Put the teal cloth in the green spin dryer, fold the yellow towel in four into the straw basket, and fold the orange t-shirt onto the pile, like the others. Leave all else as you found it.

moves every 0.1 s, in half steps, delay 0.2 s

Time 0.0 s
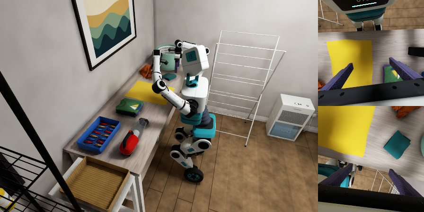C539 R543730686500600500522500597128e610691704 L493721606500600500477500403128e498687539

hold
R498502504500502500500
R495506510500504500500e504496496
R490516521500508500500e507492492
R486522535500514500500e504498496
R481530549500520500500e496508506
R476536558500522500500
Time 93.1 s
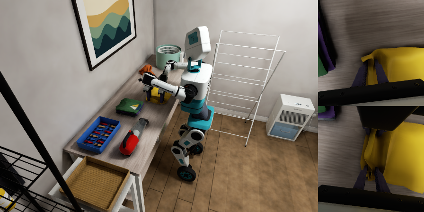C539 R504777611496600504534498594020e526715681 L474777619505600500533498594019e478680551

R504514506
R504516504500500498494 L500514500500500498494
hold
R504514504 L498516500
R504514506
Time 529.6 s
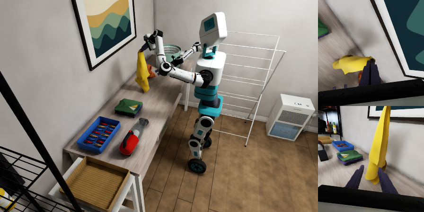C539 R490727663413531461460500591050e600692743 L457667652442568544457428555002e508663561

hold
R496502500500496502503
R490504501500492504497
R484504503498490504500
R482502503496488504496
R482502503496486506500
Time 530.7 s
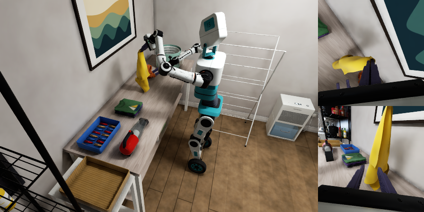C539 R483729664419523446444501583043e598697742 L457667652442568544457428555002e508663561

R482504503498488504500
R482504503498488504494
R478504496498490504500
R475504486498494504495
R471506478
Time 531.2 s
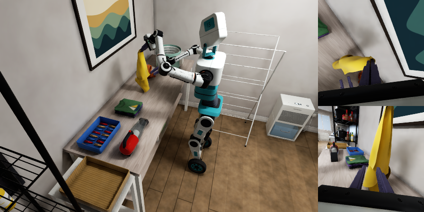C539 R478730664426518436435500576037e594700739 L457666652442568544457428555002e508663561

R470508474500500500496
R473506478
R479504483
R489502491
hold
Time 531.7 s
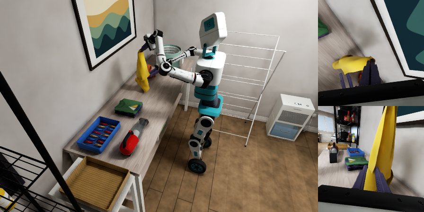C539 R471732658426517435434500575028e586702735 L457667652442568544457428555002e508663561

hold
hold
R500500500500500500472
hold
hold
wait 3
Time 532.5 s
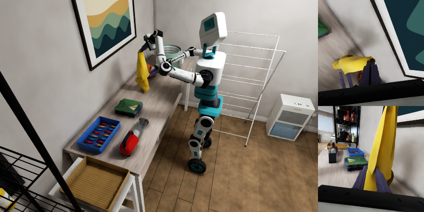C539 R470732658426517435434500575002e586702735 L457667652442568544457428555002e508663561

hold
hold
hold
hold
hold
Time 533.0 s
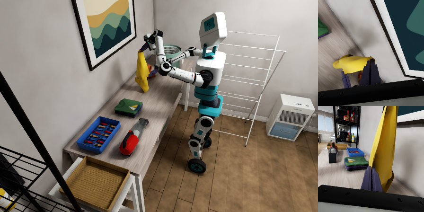C539 R470732658426517435434500575002e586702735 L457667652442568544457428555002e508663561

hold
hold
hold
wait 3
R504498498502502498500
R508496497502504496500 L500500500500502498500
